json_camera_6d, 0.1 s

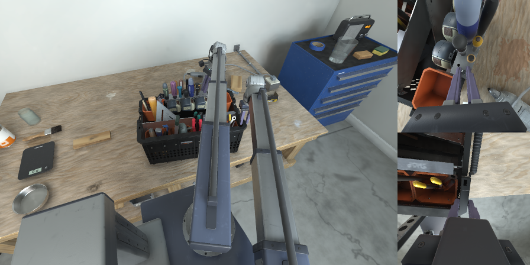R 236 -57 934, 0 63 78, 99 -13 10, 21. L 31 -255 1069, -31 75 59, -57 -64 51, 10. Camera 934, 0 -62 -78
{"right": {"position": [0.236, -0.057, 0.934], "rotation": [-0.164, -0.769, 0.618, 0.986, -0.131, 0.100], "gripper": 0.021}, "left": {"position": [0.031, -0.255, 1.069], "rotation": [-0.759, 0.174, -0.628, -0.571, -0.641, 0.512], "gripper": 0.010}}

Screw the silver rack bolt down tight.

{"right": {"position": [0.236, -0.057, 0.933], "rotation": [-0.164, -0.769, 0.618, 0.986, -0.131, 0.099], "gripper": 0.018}, "left": {"position": [0.031, -0.256, 1.070], "rotation": [-0.872, 0.000, -0.489, -0.331, -0.737, 0.590], "gripper": 0.009}}
